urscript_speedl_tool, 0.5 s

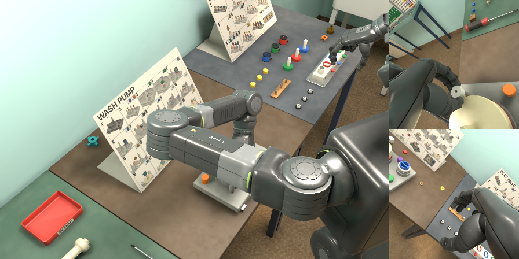R 479 784 1036, 0 100 0, -90 0 43, 62, tips 15 9 124, 24 85 126, 6 85 125, -10 40 66, -22 39 60. L 123 979 751, 0 100 0, 12 -1 99, 17, tips 16 -30 124, 24 -63 125, 6 -62 125, -10 -43 56, -22 -42 51. Base. Camera 1927, 0 72 69, 100 -1 0

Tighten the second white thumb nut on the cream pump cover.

speedl(in_tool([-0.001, -0.001, 0.000, 0.00, 0.00, 0.00]), a=5) # right
rq_move(91) # right
set_thumb([0.000, 0.000, 0.000]) # right
set_index([0.000, 0.000, 0.000]) # right
set_middle([0.000, 0.000, 0.000]) # right
set_ring([0.000, 0.000, 0.000]) # right
set_little([0.000, 0.000, 0.000]) # right
speedl(in_tool([0.000, -0.001, -0.001, 0.01, -0.01, -0.57]), a=5) # left
rq_move(195) # left
set_thumb([0.003, 0.029, 0.006]) # left
set_index([0.003, -0.019, 0.005]) # left
set_middle([-0.002, -0.017, 0.006]) # left
set_ring([0.000, 0.000, 0.000]) # left
set_little([0.000, 0.000, 0.000]) # left
set_base([0.000, 0.000, 0.000])
